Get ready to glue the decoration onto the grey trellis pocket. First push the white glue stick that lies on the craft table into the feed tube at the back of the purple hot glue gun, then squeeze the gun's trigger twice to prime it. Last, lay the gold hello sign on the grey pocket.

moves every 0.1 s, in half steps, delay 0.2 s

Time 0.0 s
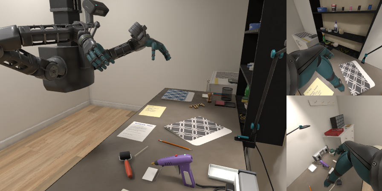C517 R467529456572569493493498400096t515488623i521606624m504606625r487607622e356509441 L529534552527585455414500449096t515512623i521394624m504394625r487393622e492516649

hold
B500498503
B500492512
B500484525
B500476538
B499468549
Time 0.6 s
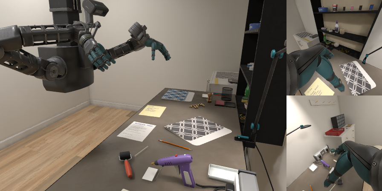C517 R470529457572569496496498400096t515488623i521606624m504606625r487607622e359509437 L528534554528585456416500446096t515512623i521394624m504394625r487393622e489516649

B497461558
B495455566
B493451573
B490449577
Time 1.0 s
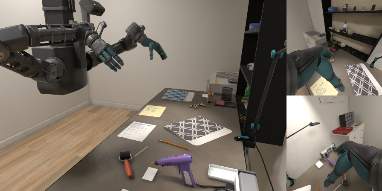C517 R482529457572569508513498401096t515488623i521606624m504606625r487607622e376509420 L523534563535585461426500433096t515512623i521394624m504394625r487393622e468516651

B486449579
B483450579
B482452576
B480456571
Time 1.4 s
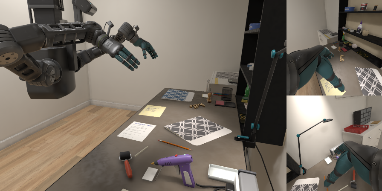C517 R493529462568569524535498406096t515488623i521606624m504606625r487607622e399509402 L509534575543585470443500418096t515512623i521394624m504394625r487393622e436516648

B479462565
B481468557
B483474547
B486481536
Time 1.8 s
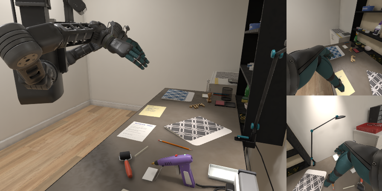C517 R498529470562569537553498415096t515488623i521606624m504606625r487607622e418509392 L492534583548585479461500408096t515512623i521394624m504394625r487393622e406516640

B491488524
B496495511
hold
hold
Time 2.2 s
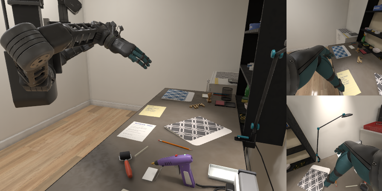C517 R499529473559569542559498419096t515488623i521606624m504606625r487607622e424509390 L484534586549585483468500405096t515512623i521394624m504394625r487393622e394516636

hold
hold
hold
hold
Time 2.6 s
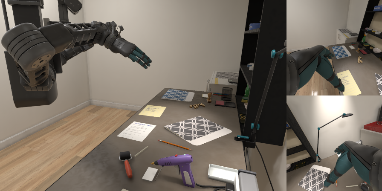C517 R499529473559569542559498419096t515488623i521606624m504606625r487607622e424509390 L484534586549585483468500405096t515512623i521394624m504394625r487393622e394516637

Ri499500500m500496500
Ri497500500m500476497r500484501
Ri496500500m501449480r500456492
Ri495500500m502445456r502438465
Rm502466456r503452448
Rm501488473r502478457
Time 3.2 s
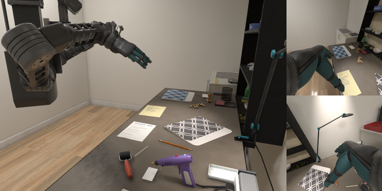C517 R499529473559569542559498419083t515488623i518605624m505567614r487575619e424509390 L484534586549585483468500405096t515512623i521394624m504394625r487393622e394516636

hold
Rm500499495r500499493
Rr500501496
hold
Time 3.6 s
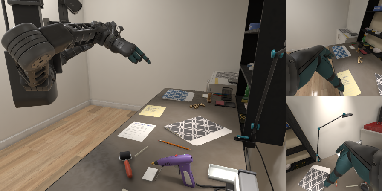C517 R499529473559569542559498419072t515488623i515605624m506544578r490539569e424509390 L484534586549585483468500405096t515512623i521394624m504394625r487393622e394516636

hold
hold
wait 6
R499524492495498504500t500508502i500486502
R497550482489496511500t500512501i500483498
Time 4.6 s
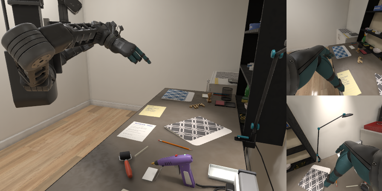C517 R499529473559569542559498419072t515488623i515605624m506544574r490540566e424509390 L484534586549585483468500405096t515512623i521394624m504394625r487393622e394516637

R497568475483494517500t500511501i500485496
R497572475475496520500t500510498i500487485
R498572477472496521500t500510493i501488485
R499568479472498521500t500512486i501490488
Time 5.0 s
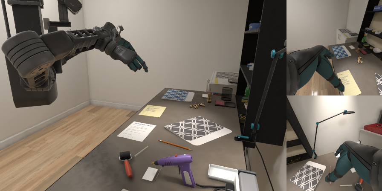C517 R498542469550579535562495422048t515501624i515584619m506544574r490540566e425515388 L484534586549585483468500405096t515512623i521394624m504394625r487393622e394516636

R499568479472498521500t500511485i501490496
R498568477472498521500t501511488i502489499
R497574475474498523500t501512494i500495500
R499580475477496524500t501510498i500495500
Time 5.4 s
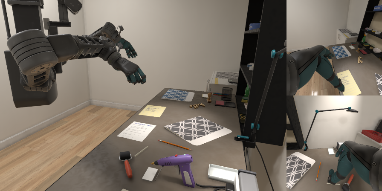C517 R497557463536592518565489425026t516516609i517570608m506544574r490540566e428512390 L484534586549585483468500405096t515512623i521394624m504394625r487393622e394516636

R498588471479494523500t500505500i500499500e519514504
R496594467483494522500t500498500i501497499m500500498r500500498
R494598466489492517500t500501500i500498500m500499500r501500500
R495598465495490515500t501503499m500500501
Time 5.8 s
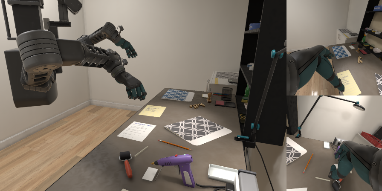C517 R496576457520598504570489429016t517524607i517566608m506544574r490540566e431514391 L484534586549585483468500405096t515512623i521394624m504394625r487393622e394516636

R495598463501490513500t501504500r500500501
R496596461502490512500
R495592463502488510500t500502500i501497499m500500499r500500499e471588468
R494586468499488509500t500502500i500499500m501500500r499500500e479538484
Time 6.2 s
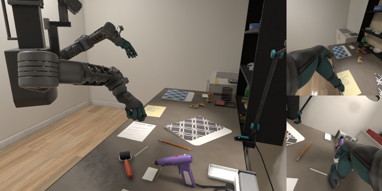C517 R494597449509599504575496435012t517527607i517565608m506544574r490540566e429530384 L484534586549585483468500405096t515512623i521394624m504394625r487393622e394516637

R495568474495492508500t500501499i500497499m500500499r500500499
R496552478493496509500t500501500i500501500m500500501r500500501
R497534486495496508500i500501500
R499518492495498504500
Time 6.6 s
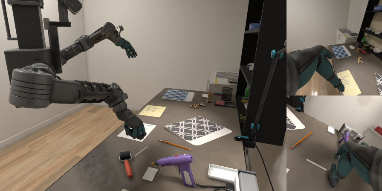C517 R493612443502600502580499440009t517529606i518563607m506543574r490540565e426538382 L484534586549585483468500405096t515512623i521394624m504394625r487393622e394516636

R500508496
R499506498
R499502498500500500500
hold
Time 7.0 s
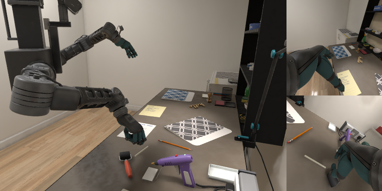C517 R492615442500600500580500440009t517529606i518564608m506543575r490540566e426541382 L484534586549585483468500405096t515512623i521394624m504394625r487393622e394516636

hold
hold
R507512506e490584497
R514524514e485646501
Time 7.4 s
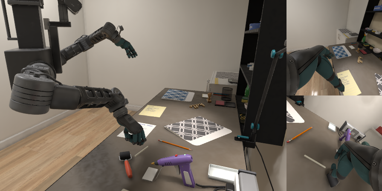C517 R492615442500600500580500440009t517529606i518564608m506543575r490540566e426540382 L484534586549585483468500405096t515512623i521394624m504394625r487393622e394516636

R514536527e494646517
R518542530e503618531
R523548532
R519550527
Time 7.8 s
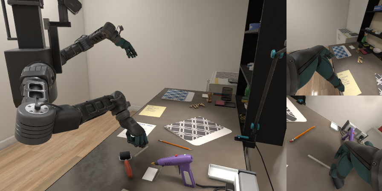C517 R496621446500600500580500441009t517529606i518564608m506543575r490540566e425568384 L484534586549585483468500405096t515512623i521394624m504394625r487393622e394516636

R511544517500498500500
R505536507
R503526501
R500518500
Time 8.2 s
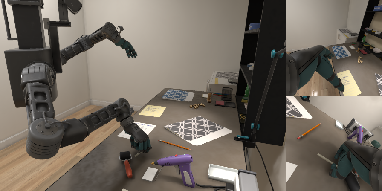C517 R499630450500600500581500441009t517529606i518564608m506543575r490540566e426579389 L484534586549585483468500405096t515512623i521394624m504394625r487393622e394516636

R500512500
R498512501
hold
hold
R498508501t500504501i500497501
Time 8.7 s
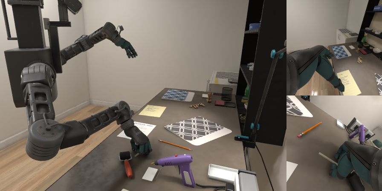C517 R499632450501600500581500441009t517530605i518564607m506543575r490540566e425580390 L484534586549585483468500405096t515512623i521394624m504394625r487393622e394516637

hold
R496506501i500496501
Rt501503501i501496501
R496508500i501496501
Ri500496501
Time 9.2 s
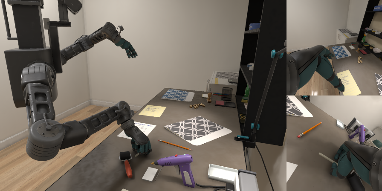C517 R499632450501600500581500441003t517534606i518561607m506543575r490540566e425580390 L484534586549585483468500405096t515512623i521394624m504394625r487393622e394516637

Rt500496500i500496500
Rt500496500i500496500
Ri500496500
Ri500496501
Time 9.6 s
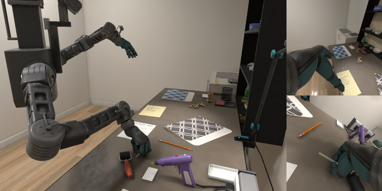C517 R499632450501600500581499441001t517534606i519556607m506543575r490540566e425579390 L484534586549585483468500405096t515512623i521394624m504394625r487393622e394516637

hold
Rt500501500i500500501m500500499r500500499
Rt500504499i500498499m500500497r500500497
Rt500505499
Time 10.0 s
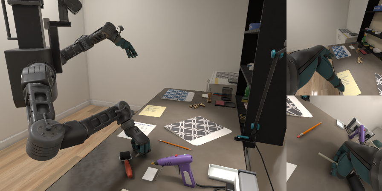C517 R499632450501600500581499441001t518532606i519552607m506543574r490540566e425579390 L484534586549585483468500405096t515512623i521394624m504394625r487393622e394516637

Rm500500497r500500497
Ri500498500m500500497r500500497
Rt500503499m500500497r500500497
Ri500497499m500500497r500500497
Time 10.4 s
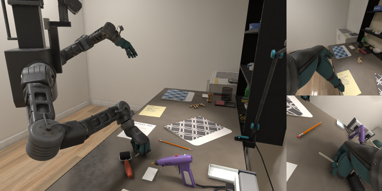C517 R499632450501600500581499441000t518535605i519552606m507544571r490540563e425579390 L484534586549585483468500405096t515512623i521394624m504394625r487393622e394516637

Rm500500497r500500497
hold
R494504502m500500497r500501498
R494496502
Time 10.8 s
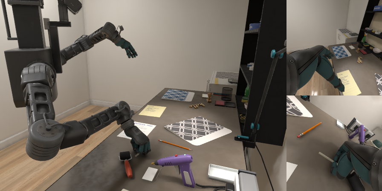C517 R499632450501600500581499441000t518535605i519552607m507544567r490540559e425579390 L484534586549585483468500405096t515512623i521394624m504394625r487393622e394516637

R497482499
R508468488496492500500
R522458474492484497500i501496498m500501499r500501500
R534452459489476498500
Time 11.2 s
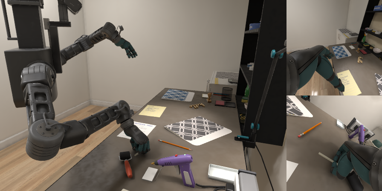C517 R499630450500600500581500442000t517536605i519552607m507544565r490541558e426577389 L484534586549585483468500405096t515512623i521394624m504394625r487393622e394516637

R541448450487470501500
R546446446488466502500
R548448446488466502500
R547450444489466504500
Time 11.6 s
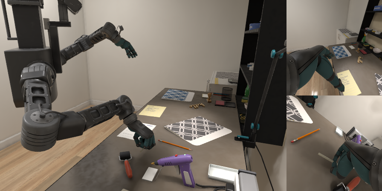C517 R506619441502600492591495458000t517536605i520552607m507545564r490542558e425560383 L484534586549585483468500405096t515512623i521394624m504394625r487393622e394516637

R547452444489466504500e496374495
R549454443490466502500e493390503
R548458441489466500500
R548462439490464497500
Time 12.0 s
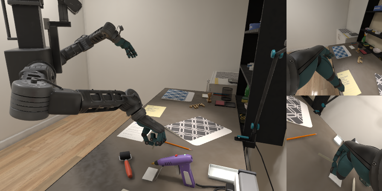C517 R516609428502599484598495483000t517536605i520552607m507545564r490542558e424536381 L484534586549585483468500405096t515512623i521394624m504394625r487393622e394516637

R548464441492464497500
R546466442492466495500
R545468443490466491500
R543470445491466488500
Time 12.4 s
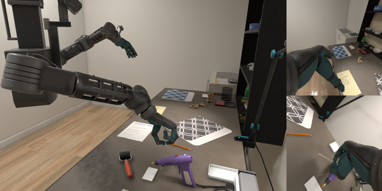C517 R527601415509597479599493509000t517536605i520552607m507545564r490542558e422524383 L484534586549585483468500405096t515512623i521394624m504394625r487393622e394516637

R543468445491466488500
R542470446491468486500
R540470447490468485500
R538472447489468483500
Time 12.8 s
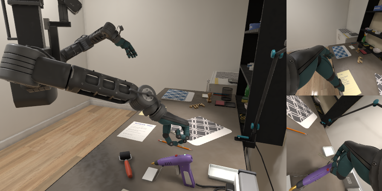C517 R537594403522595476593487533000t517536605i520552607m507545564r490542558e421521383 L484534586549585483468500405096t515512623i521394624m504394625r487393622e394516637

R538474447489470483500
R538476454489470483500
R536480459487468483500
R533488468487470483500
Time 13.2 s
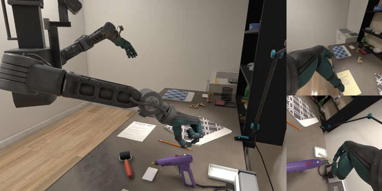C517 R545587392539589476582479554000t517536605i520552607m507545564r490542558e421533380 L484534586549585483468500405096t515512623i521394624m504394625r487393622e394516637

R530500478488472485500
R527512492487474488500
R523522504487476488500
R517526511490478491500
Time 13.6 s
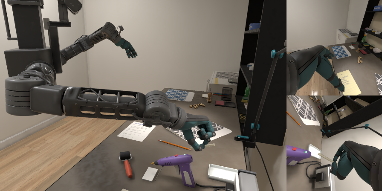C517 R553585386553582479566476571000t517535605i520552607m507545564r490542558e425544381 L484534586549585483468500405096t515512623i521394624m504394625r487393622e394516637

R514526514492482495500
R511520511494488496500
R505514509497494497500
Rt501502500i501495497
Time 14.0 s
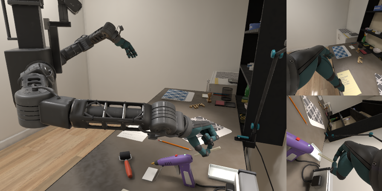C517 R557590388560578482553478582000t517536605i520552607m507545564r490542558e428551383 L484534586549585483468500405096t515512623i521394624m504394625r487393622e394516636

R501504502500498500500
hold
hold
hold
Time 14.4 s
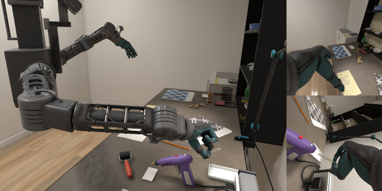C517 R557592389562577483551478583000t518535606i520551607m507545564r490542558e429552383 L484534586549585483468500405096t515512623i521394624m504394625r487393622e394516636

hold
hold
R498504505500502500500
R495508510
R493510511502502499500
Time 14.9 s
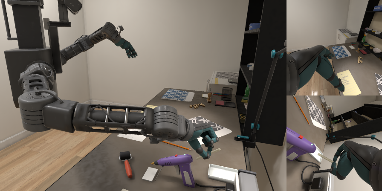C517 R557592390562577483551478583000t518535606i520551607m507545564r490542558e428552383 L484534586549585483468500405096t515512623i521394624m504394625r487393622e394516636

R493508509
R493504505
R493500503
R494500500
